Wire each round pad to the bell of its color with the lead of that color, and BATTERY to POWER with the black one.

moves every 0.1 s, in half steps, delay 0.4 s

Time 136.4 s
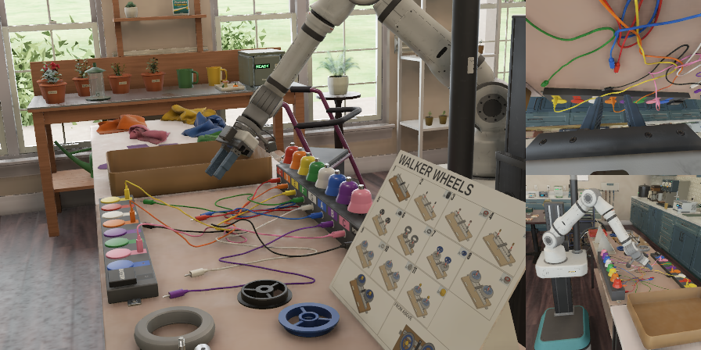C515 R465601629441571462554499416034e560490635

R487542490500498500500
R485554489
R485560489500498500500
R487560490500496500500
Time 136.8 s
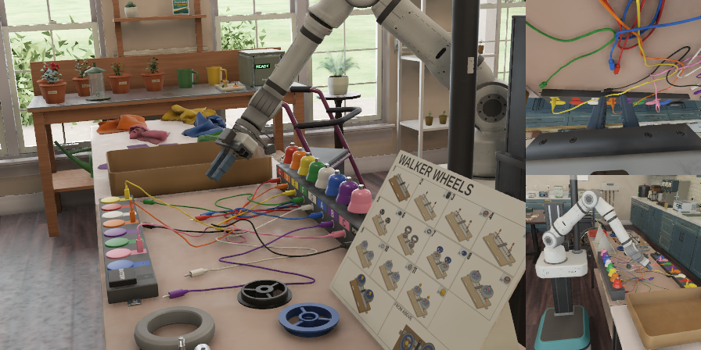C515 R464604628441571461555499416019e558492636

R488552493
R492542494
R493528497
R491514505
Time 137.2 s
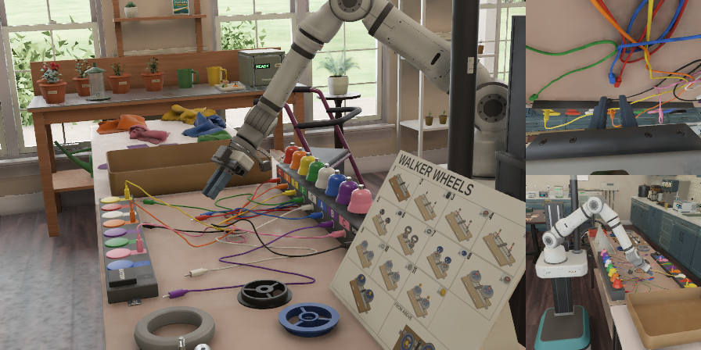C515 R461617626442571460556499417019e551501636

R492508514
R493506512
R496508505
hold
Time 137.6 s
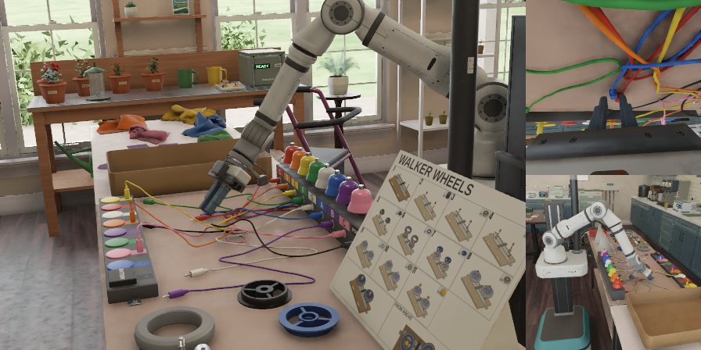C515 R459624626443571460557499418019e547506637

R500504500
hold
hold
R503504499
